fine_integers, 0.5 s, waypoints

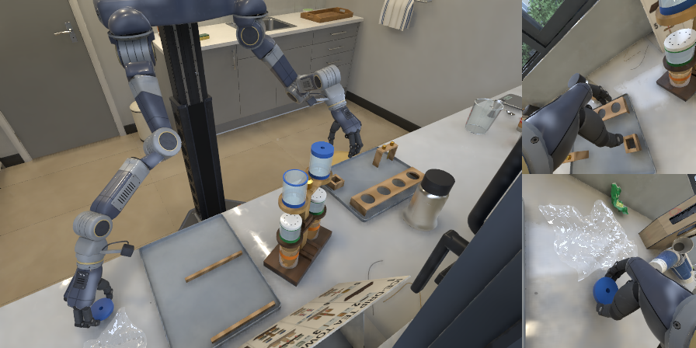R 539 -562 34, 0 0 -100, 71 -70 0, 51, tips 15 12 124, 23 78 125, 7 79 125, -10 41 59, -21 40 54. L 543 279 233, 0 0 -100, -99 -12 0, 72, tips 15 -3 124, 24 -90 125, 7 -90 125, -10 -40 66, -22 -40 59. Base. Camera 1078 -390 800, -65 41 -64, 54 84 -1
53948,-56212,3418,-28978,-12063,-9,5137,1537,1215,12429,2348,7844,12531,657,7860,12527,-957,4055,5917,-2113,3988,5364,54304,27948,23311,23521,-20797,62,7159,1458,-331,12446,2355,-8995,12545,684,-8985,12490,-988,-4036,6565,-2165,-3954,5915,0,0,0

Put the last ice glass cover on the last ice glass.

56631,-46847,12840,-27902,-14462,58,3733,1615,3016,12166,2261,7000,12429,646,6825,12311,-1007,4165,5702,-2114,4088,5132,54296,27970,23316,23516,-20793,78,7218,1463,-294,12448,2349,-8906,12564,681,-9003,12492,-990,-4036,6577,-2147,-3927,5881,5,-16,8
